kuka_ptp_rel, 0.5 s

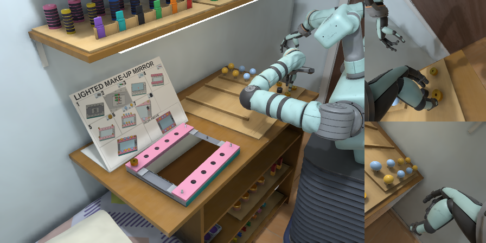R joints 62 136 -45 124 120 -48 41, 466 -427 137, 0 1 -100, 100 -9 0, 34, tips 15 6 105, 18 73 105, 4 32 88. L joints 105 13 -62 103 89 -90 67, 386 -207 59, 0 1 -100, -35 94 1, 38, tips 13 -14 105, 17 -64 105, 4 -65 106. Torso joints 95. Base. Camera 84 1130 754, 47 -68 -56, -84 -54 -5

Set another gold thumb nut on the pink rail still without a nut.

R: PTP_REL {A1 0.06, A2 0.02, A3 -0.13, A4 -0.03, A5 0.04, A6 0.07, A7 -0.14}
L: PTP_REL {A1 0.11, A2 -0.24, A3 -0.05, A4 -0.37, A5 0.15, A6 0.10, A7 -0.54}
L: GRIP(38.0)
